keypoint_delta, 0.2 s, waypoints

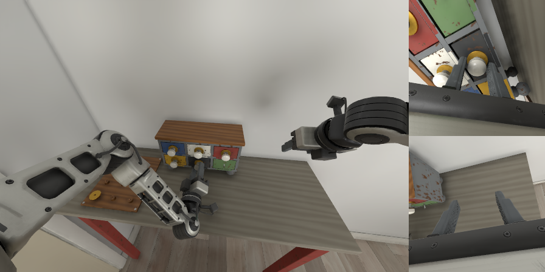R 282 290 306, 7 82 56, 99 0 -11, 62. L -27 447 361, 12 0 99, -64 77 8, 36. Base. Camera 526, 0 62 79, 100 0 0

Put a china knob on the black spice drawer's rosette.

R500500500 L500500500496506500505495499 B500500500
